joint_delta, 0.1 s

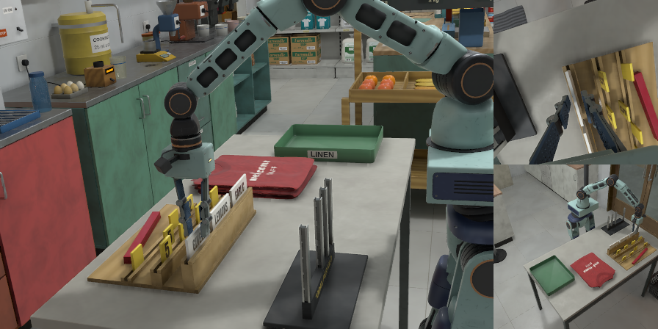R joints -25 51 -6 78 7 51 109, 579 223 945, -1 1 -100, 100 -3 -1, 28. Torso joints 447. Base. Camera 90 1330 1498, 29 -90 -33, -96 -29 -7

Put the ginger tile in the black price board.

R500504501501500495498500 B500500500
